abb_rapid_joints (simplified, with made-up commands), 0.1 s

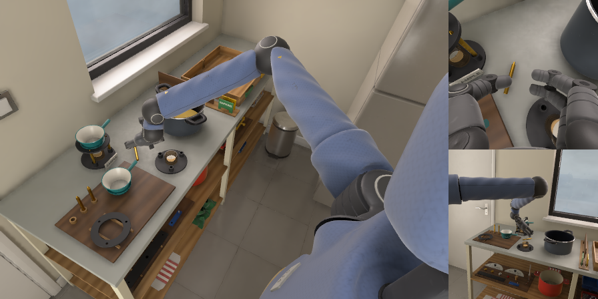R joints 97 42 -120 99 -54 -38 -104, 931 -349 942, 60 -24 -77, -40 -92 -2, 32, tips 0 -32 159, 15 23 160, -15 23 160. Torso joints 787. Base. Camera 178 181 1825, 36 -59 -72, -80 -59 8
MoveAbsJ [97.0,41.9,-120.4,98.9,-54.1,-38.0,-103.8], v10, fine, tool0;
g_MoveTo 32.3;
Set_thumb [0.0,-31.8,158.9];
Set_index [15.2,23.5,160.3];
Set_middle [-15.2,22.5,160.3];
Set_torso [787.3];
Set_base [0.0,0.0,0.0];

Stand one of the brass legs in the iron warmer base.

MoveAbsJ [96.9,41.0,-118.4,94.3,-56.5,-28.7,-104.4], v200, fine, tool0;
g_MoveTo 26.3;
Set_thumb [0.0,-27.5,158.7];
Set_index [15.2,21.7,160.2];
Set_middle [-15.2,21.7,160.3];
